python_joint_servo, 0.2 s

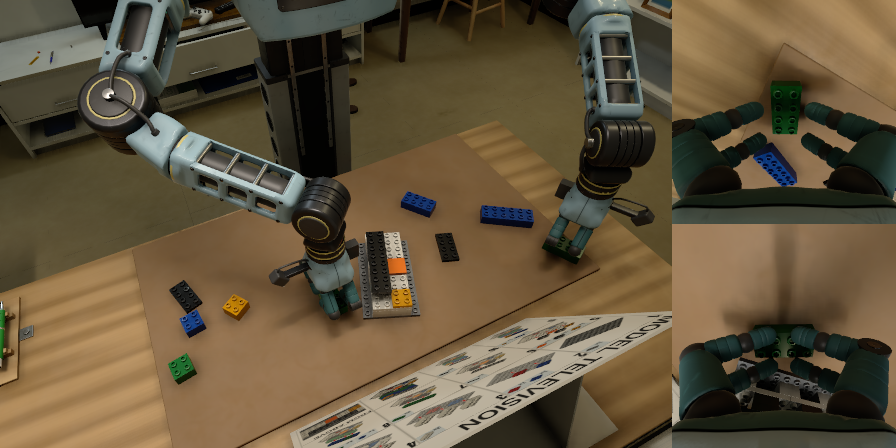R joints 59 37 -84 85 -114 76 46, 486 -174 21, 0 0 -100, -100 -6 0, 12, tips 19 -14 109, 19 14 109, -19 14 108, -19 -14 108. L joints 73 34 -97 62 -95 68 -32, 563 256 36, 0 0 -100, 49 -87 0, 35, tips 19 26 110, 19 -26 110, -19 -26 110, -19 26 110. Torso joints 740. Base. Camera 879 -294 682, -62 22 -75, 39 92 -5
right.servo_j([1.034, 0.645, -1.464, 1.481, -1.986, 1.319, 0.802])
right.gripper.move(0.012)
right.move_thumb(0.019, -0.014, 0.109)
right.move_index(0.019, 0.014, 0.109)
right.move_middle(-0.019, 0.014, 0.108)
right.move_ring(-0.019, -0.014, 0.108)
left.servo_j([1.270, 0.600, -1.702, 1.075, -1.657, 1.186, -0.553])
left.gripper.move(0.035)
left.move_thumb(0.019, 0.026, 0.110)
left.move_index(0.019, -0.026, 0.110)
left.move_middle(-0.019, -0.026, 0.110)
left.move_ring(-0.019, 0.026, 0.110)
torso.move(0.740)
base.move(0.000, 0.000, 0.000)

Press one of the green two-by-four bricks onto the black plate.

right.servo_j([1.031, 0.642, -1.466, 1.474, -1.989, 1.313, 0.801])
right.gripper.move(0.009)
right.move_thumb(0.019, -0.014, 0.110)
right.move_index(0.019, 0.014, 0.110)
right.move_middle(-0.019, 0.014, 0.109)
right.move_ring(-0.019, -0.014, 0.109)
left.servo_j([1.270, 0.599, -1.702, 1.074, -1.657, 1.187, -0.553])
